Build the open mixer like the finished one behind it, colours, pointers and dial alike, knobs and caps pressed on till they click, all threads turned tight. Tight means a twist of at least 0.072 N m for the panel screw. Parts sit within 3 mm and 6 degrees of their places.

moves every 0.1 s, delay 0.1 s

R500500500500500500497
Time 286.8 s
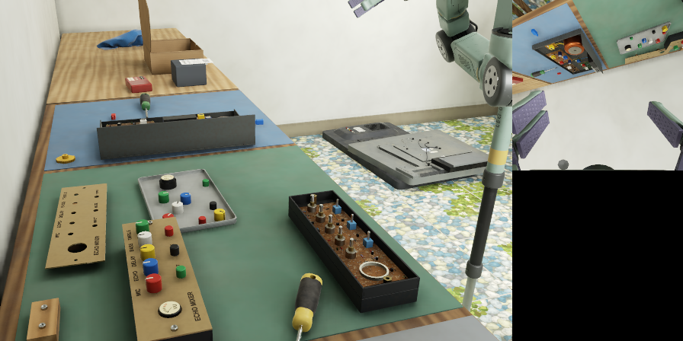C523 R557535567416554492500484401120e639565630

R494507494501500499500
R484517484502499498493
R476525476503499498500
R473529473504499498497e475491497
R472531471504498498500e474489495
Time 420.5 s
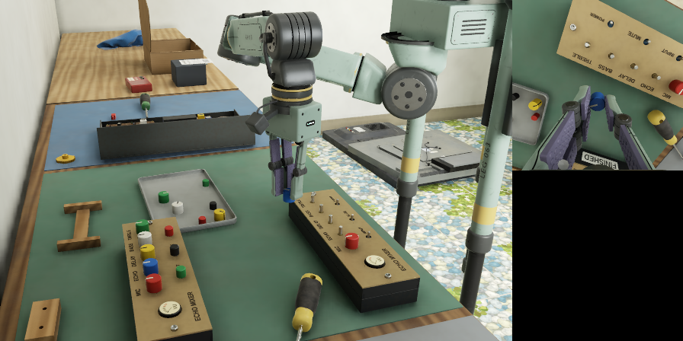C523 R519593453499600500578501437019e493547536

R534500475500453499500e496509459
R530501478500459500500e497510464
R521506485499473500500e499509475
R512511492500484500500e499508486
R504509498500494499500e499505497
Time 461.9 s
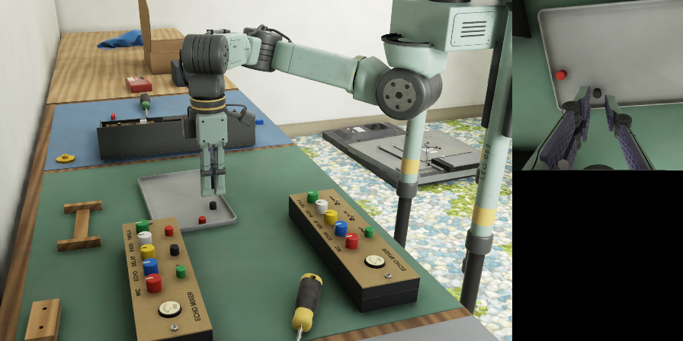C523 R479606485500600500474500597019e502559571

R501518500500497500500e500507502
R500519500e500510503
R500515500500499500500e500508502
R500508500e500504501
R500503500
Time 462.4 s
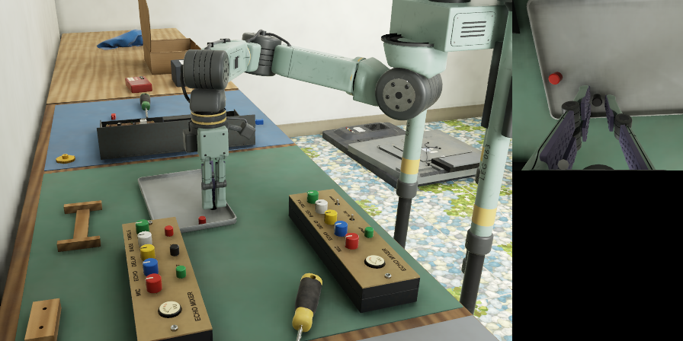C523 R479613485500600500471500596019e502562572

hold
R500500500500500500481
hold
hold
hold
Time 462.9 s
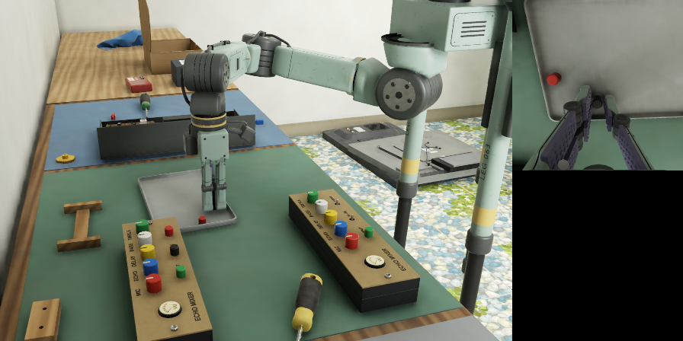C523 R479614485500600500471500596012e502562572

hold
hold
hold
hold
hold
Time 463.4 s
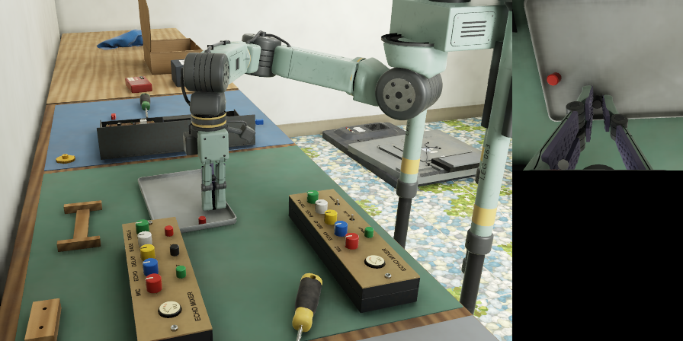C523 R479614485500600500471500596011e502562572

hold
R500490500
R502479499
R508472496
R516472492
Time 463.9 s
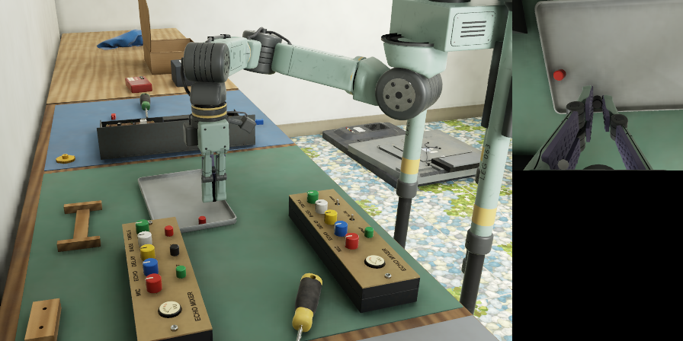C523 R480606484500600500471500596011e502559571

R528477486e498483491
R539483481e497483489
R544486478500499500500e495485484
R544488478e494487481
R544490478e494486479
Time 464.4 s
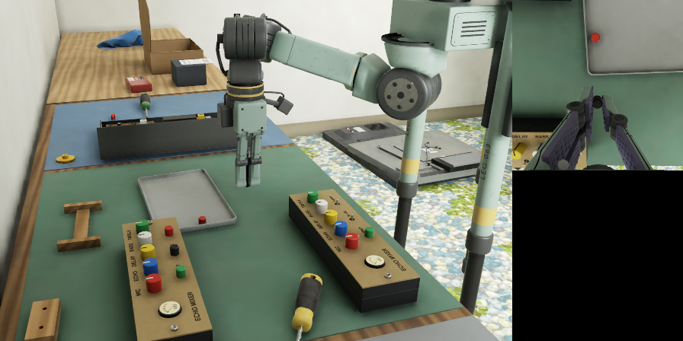C523 R500597475499600500470499595011e500550564

R545492477
R545495477500499499500
R545497477
R546499477
R545500478
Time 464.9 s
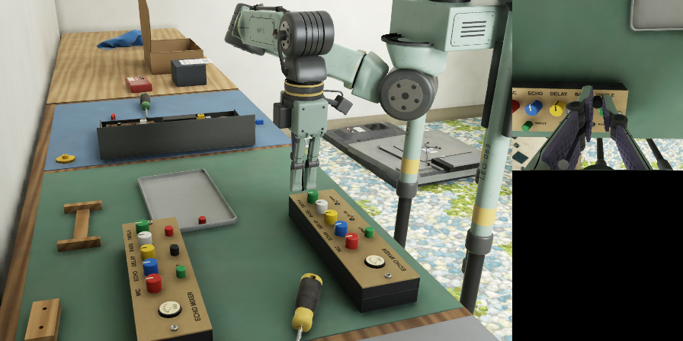C523 R524594463499600501469499595011e496543547

R544502478499499499500e498486464
R540504480
R526510487
R511515494
R503512498
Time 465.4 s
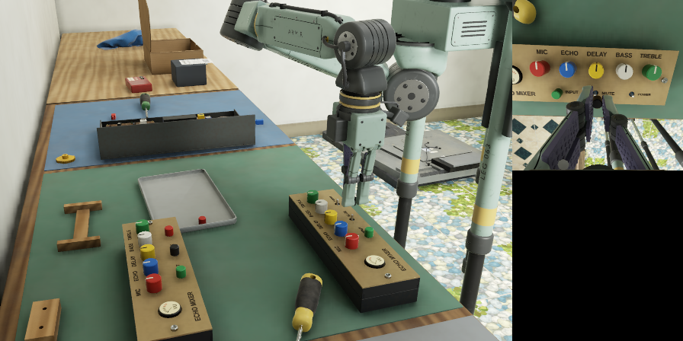C523 R541598454500600500468500595011e496539532

hold
hold
hold
R499503500
R499507500
R499509500
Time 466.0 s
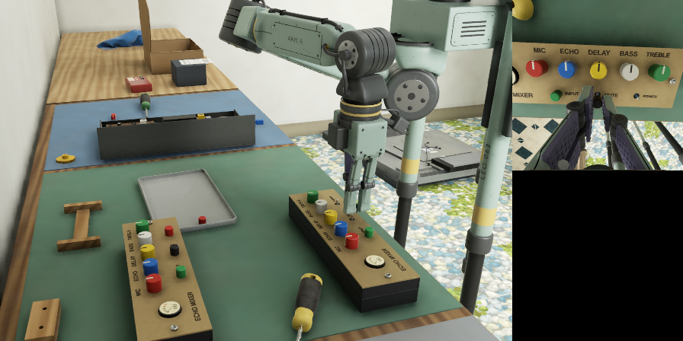C523 R541600454500600500468500595011e495540532

R499508499
R500508499
R500508500
R500512500
R500515500
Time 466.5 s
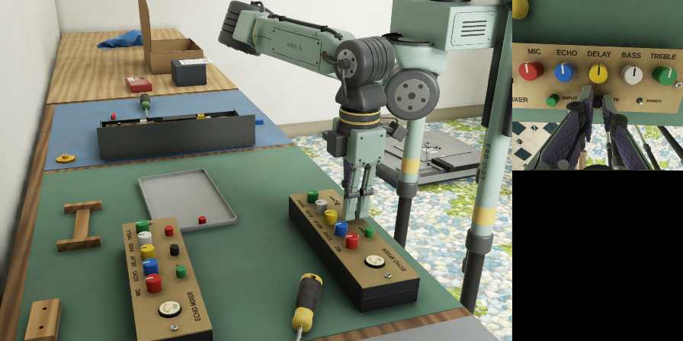C523 R541602454500600500468500595011e495541532

hold
hold
R500507499
R500501499
R500498499
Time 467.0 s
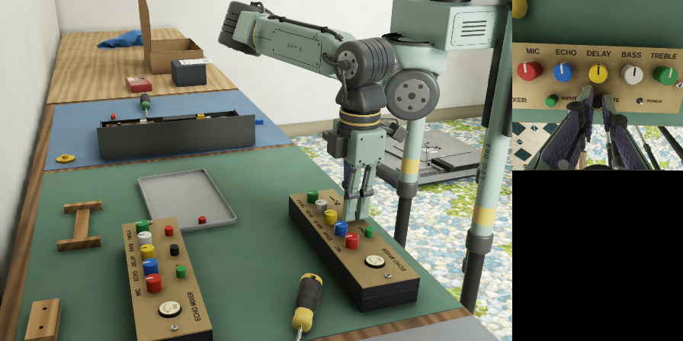C523 R541603454500600500468500595011e495541532

R500497499
hold
hold
R500500500500500500500
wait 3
R500500500500500500510
R500500500500500500508
hold
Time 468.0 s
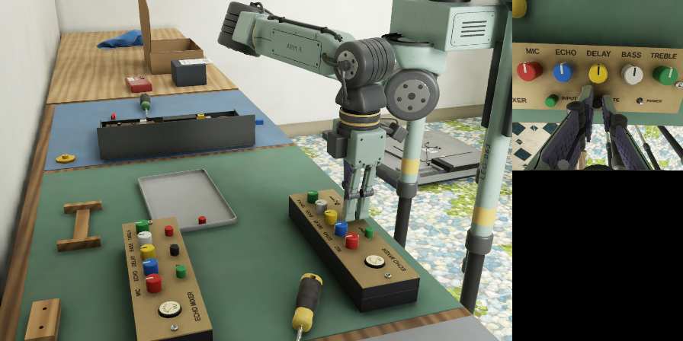C523 R541603454500600500468500595013e495541532

hold
R500495500
R499484500
R492477501
R476481505
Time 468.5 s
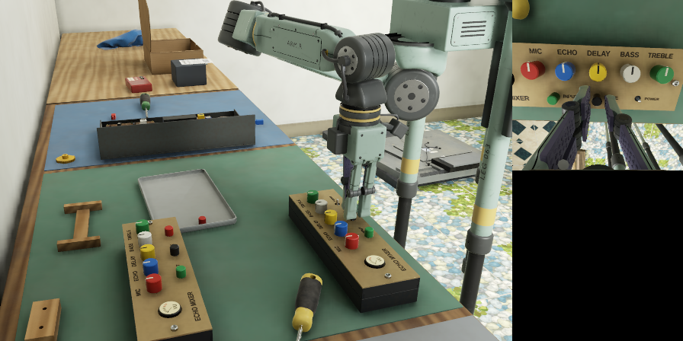C523 R540598454500600500468500595019e495540533

R462489509
R453496512500501500500
R450500512e501512531
R448503512e502512527
R449505512e502511523
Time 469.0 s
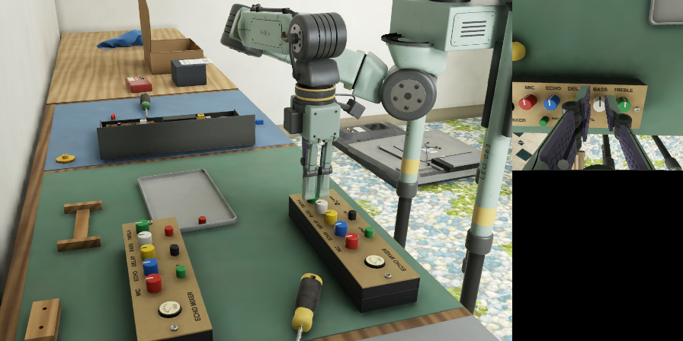C523 R518594460501600500469500595019e496546548

R450507512500501501500e502511519
R450509512e501513516
R450511512e501512513
R451512512e501510510
R451513512500501501500e500510506
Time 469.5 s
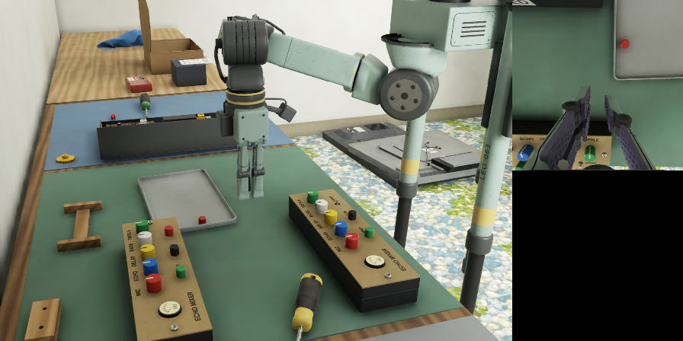C523 R491599466501600500470500595019e496552556

R458513510e499510503
R472515506e499509502
R487513502
R496508500
R499502500
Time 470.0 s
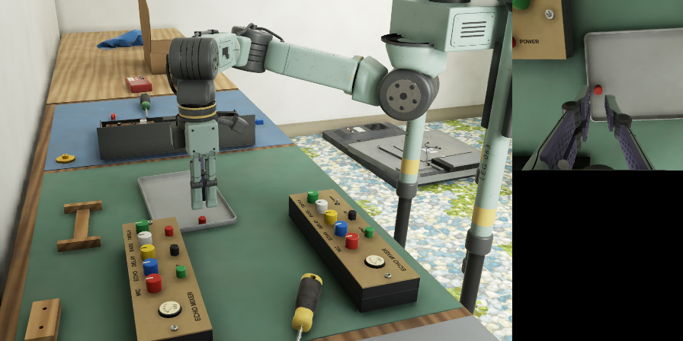C523 R475606470500600500471500596019e496557557

hold
hold
hold
R500508500500499500500
R500515500500497500500
